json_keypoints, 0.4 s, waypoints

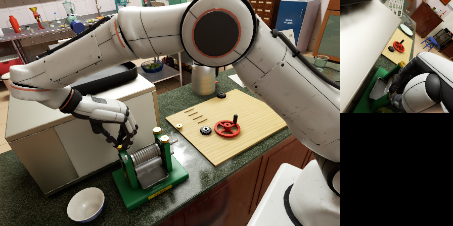R 609 175 195, -3 -1 -100, -35 -94 2, 2, tips 18 57 174, 31 75 176, 6 85 177, -18 78 173, -40 82 155. Base. Camera 124 412 626, 58 -59 -56, -75 -66 -9
{"arm": {"points": [613.2, 176.5, 315.4, 613.1, 185.7, 195.3, 605.5, 165.2, 195.7], "thumb": [17.7, 56.6, 174.3], "index": [30.5, 75.0, 175.7], "middle": [5.7, 84.6, 176.8], "ring": [-17.6, 78.0, 172.6], "little": [-39.5, 81.6, 155.1]}, "base": [0.0, 0.0, 0.000]}

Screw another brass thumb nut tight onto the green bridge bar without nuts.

{"arm": {"points": [610.2, 175.1, 308.3, 610.1, 182.7, 188.1, 598.1, 166.1, 188.8], "thumb": [25.8, 87.1, 161.1], "index": [28.8, 62.5, 170.1], "middle": [6.0, 74.2, 172.2], "ring": [-17.7, 77.9, 172.6]}, "base": [-0.1, 0.1, 0.000]}
